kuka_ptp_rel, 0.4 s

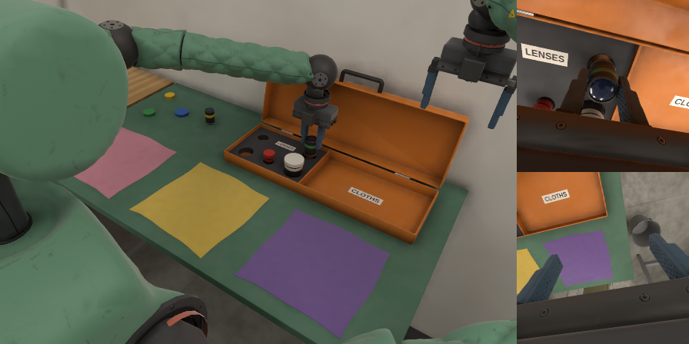R joints 115 52 -96 105 -72 99 -126, 732 -267 340, 0 0 -100, 0 -100 0, 110. L joints 94 31 -98 92 93 -83 61, 839 72 73, 0 0 -100, 0 -100 0, 35. Torso joints 543. Camera -16 -333 714, 64 44 -63, 57 -82 1

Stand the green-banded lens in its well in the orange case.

L: PTP_REL {A1 -0.09, A2 0.23, A3 0.04, A4 0.07, A5 -0.09, A6 0.01, A7 -0.14}
L: GRIP(30.2)
